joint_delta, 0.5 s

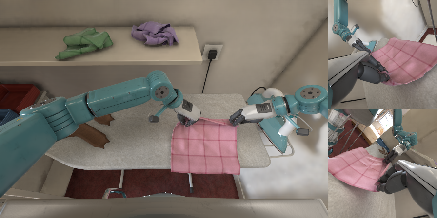R joints 57 72 -81 97 135 -47 -100, 396 -279 969, 16 25 -96, 1 97 25, 0, tips 12 38 125, 21 47 125, 9 51 126. L joints 60 11 -77 89 68 -60 -34, 398 -87 968, 16 0 -99, 19 98 3, 0, tips 18 -39 125, 22 -52 126, 4 -42 123. Torso joints 416. Base. Head 0 54. Camera 109 0 1462, 58 0 -81, 0 -100 0

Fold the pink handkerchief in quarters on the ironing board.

R492510500512503505499500t506534484i497479489m497487493 L497507498512506498489500t501466483i497523488m501506497 B500500500
